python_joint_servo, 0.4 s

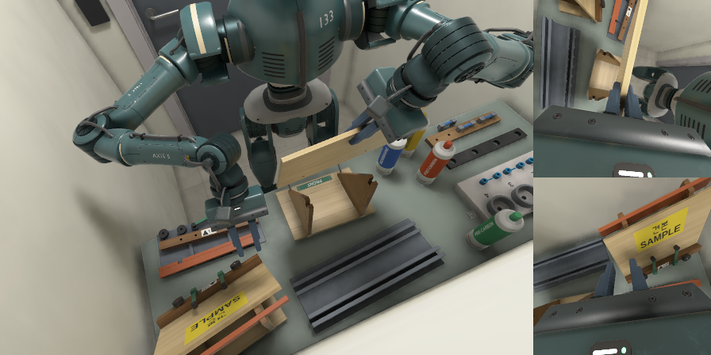R joints 78 55 -72 119 58 -83 56, 512 -213 267, 57 2 -82, 10 -99 4, 26. L joints 92 27 -61 97 -65 99 1, 394 33 403, -20 -41 -89, -94 -17 29, 9. Torso joints 485. Base. Camera 707 -159 842, -52 2 -86, 21 97 -10
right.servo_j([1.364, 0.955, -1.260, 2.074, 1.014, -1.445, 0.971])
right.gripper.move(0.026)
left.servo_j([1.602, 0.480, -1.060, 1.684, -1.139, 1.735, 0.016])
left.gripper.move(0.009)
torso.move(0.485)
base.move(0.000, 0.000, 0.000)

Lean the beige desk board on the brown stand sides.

right.servo_j([1.365, 0.955, -1.260, 2.074, 1.015, -1.446, 0.971])
left.servo_j([1.389, 0.536, -1.101, 1.889, -1.085, 1.611, 0.097])
left.gripper.move(0.000)
